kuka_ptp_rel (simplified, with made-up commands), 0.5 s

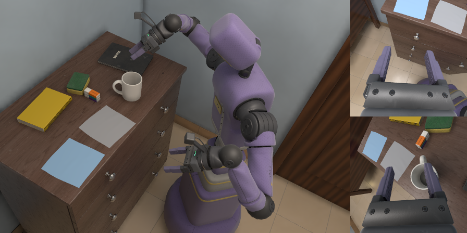R joints 45 82 -2 134 -104 78 62, 372 -243 371, 80 11 -58, -10 -94 -32, 50. L joints 20 55 26 141 -103 83 10, 351 205 336, 77 -41 -49, -49 -87 -5, 56. Torso joints 282. Camera 576 682 1136, -27 -60 -75, -95 28 12

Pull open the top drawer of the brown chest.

R: PTP_REL {A1 23.41, A2 -25.74, A3 -32.90, A4 -8.34, A5 -29.99, A6 25.79, A7 10.09}
L: PTP_REL {A1 -6.43, A2 -12.45, A3 -21.02, A4 -9.60, A5 -16.99, A6 -16.86, A7 -15.93}
SET_torso({t1 1.4})
